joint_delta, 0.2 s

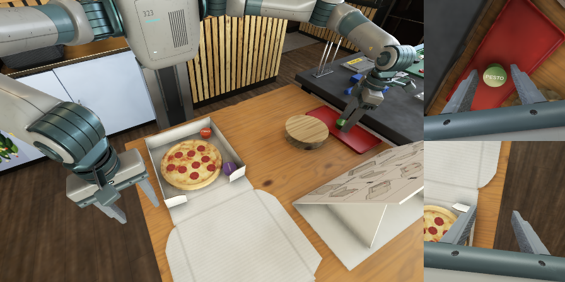R joints 108 43 -119 89 107 -71 41, 665 -300 122, 0 7 -100, -1 -100 -7, 70. L joints 80 55 -88 72 -87 86 -121, 647 477 26, -10 -9 -99, 68 -74 0, 65. Torso joints 665. Base. Camera 952 -224 571, -63 28 -72, 46 89 -6

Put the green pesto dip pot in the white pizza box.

L500499500498501501499475 B500500500
